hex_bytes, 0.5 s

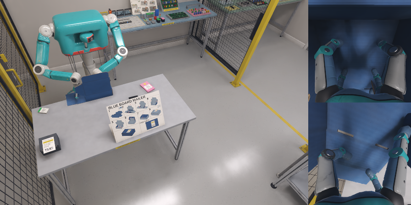R -606 1313 1257, -7 100 -1, -4 -1 -100, 46, tips 0 -30 111, 95 0 109, 0 30 111, -96 0 108. L -424 1320 1333, 0 100 0, 93 0 -37, 99, tips 0 56 123, 56 0 123, 0 -56 123, -56 0 123. Base. Camera 2185, 4 74 68, 100 -5 0

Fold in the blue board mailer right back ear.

6978055F77EA7F9704A218008008008128007E6800800800800800800800800800800800800373800800800800800800800800800800800800800800800
